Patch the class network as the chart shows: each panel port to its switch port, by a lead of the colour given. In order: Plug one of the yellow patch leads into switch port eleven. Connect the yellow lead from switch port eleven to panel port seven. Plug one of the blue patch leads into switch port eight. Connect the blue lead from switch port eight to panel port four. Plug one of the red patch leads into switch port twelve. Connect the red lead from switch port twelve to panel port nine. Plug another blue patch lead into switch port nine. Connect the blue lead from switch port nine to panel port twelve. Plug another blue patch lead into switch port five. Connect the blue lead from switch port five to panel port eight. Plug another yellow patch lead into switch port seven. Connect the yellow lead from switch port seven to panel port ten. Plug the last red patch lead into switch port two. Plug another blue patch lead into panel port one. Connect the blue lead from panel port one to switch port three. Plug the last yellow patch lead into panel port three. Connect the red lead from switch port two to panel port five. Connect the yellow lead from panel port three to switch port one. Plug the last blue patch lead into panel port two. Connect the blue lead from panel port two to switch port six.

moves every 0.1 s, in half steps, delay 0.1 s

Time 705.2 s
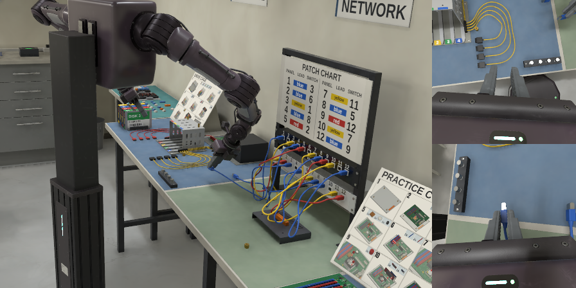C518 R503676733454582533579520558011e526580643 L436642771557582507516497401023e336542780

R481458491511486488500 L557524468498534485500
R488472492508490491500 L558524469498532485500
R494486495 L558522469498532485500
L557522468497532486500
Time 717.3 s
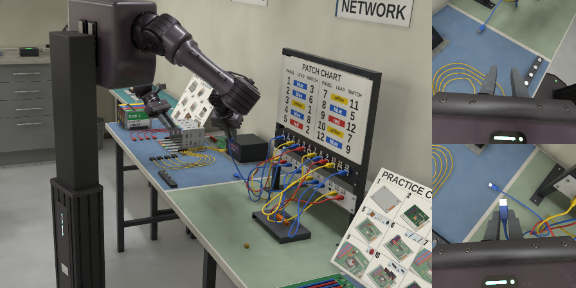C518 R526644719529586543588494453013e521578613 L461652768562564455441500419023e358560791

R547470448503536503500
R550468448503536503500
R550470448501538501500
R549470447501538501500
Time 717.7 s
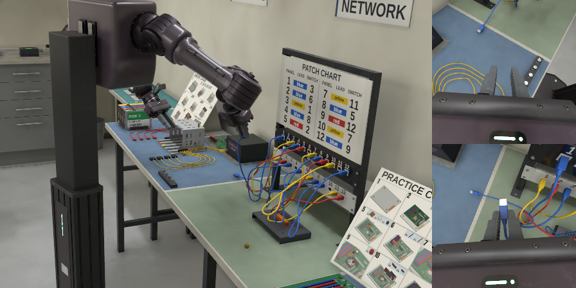C518 R537638708539585535571496430013e521573607 L461652768562564455441500419023e358560791

R549468447501536501500
R550470448503536503500
R550474451504536501500
R548488462501528501500
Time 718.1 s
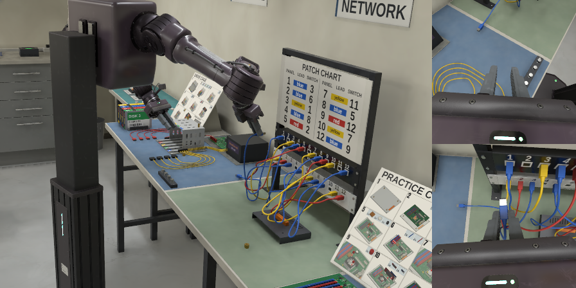C518 R548631697546585525549499413013e522568604 L461652768562564455441500419023e358560791

R547508481500518500500
R547524499500510500500
R542534511e504512517
R536528514
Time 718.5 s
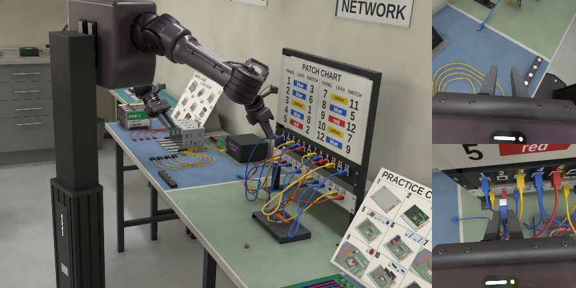C518 R559636696547586521541499409013e522569606 L461652768562564455441500419023e358560791

R530514514501500499500
R522504509
R513500506
R506498503
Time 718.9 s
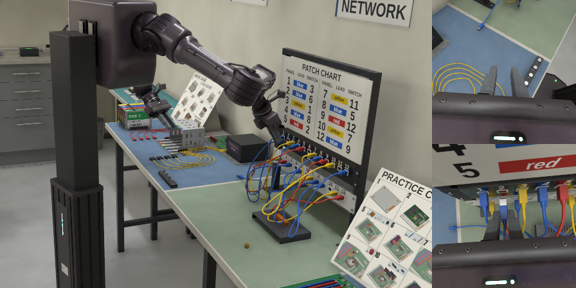C518 R565638699548585521541500409013e522571608 L461652768562564455441500419023e358559791

hold
hold
hold
R501498501499500504500
R506498503497500506500
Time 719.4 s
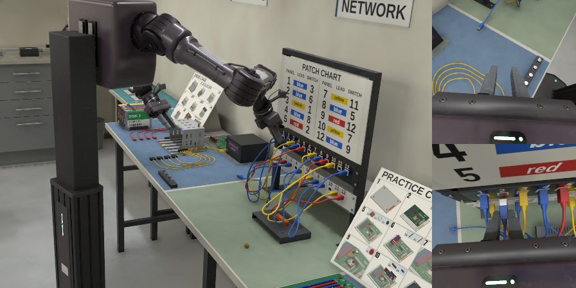C518 R565638699547586521541500409013e523571609 L461652768562564455441500419023e358559791

R509498502499500504500
R510498504
R512496505499500501500
R512496505
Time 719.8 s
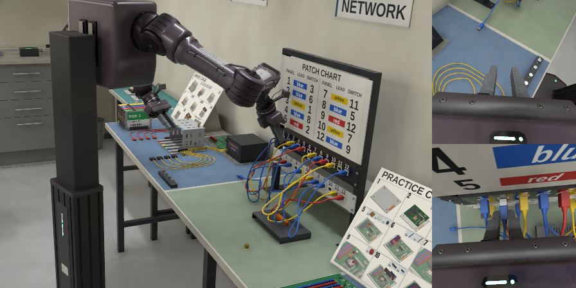C518 R567638700545587520541500409013e524572612 L461652768562564455441500419023e358559791

R516500506
R516498506
hold
hold
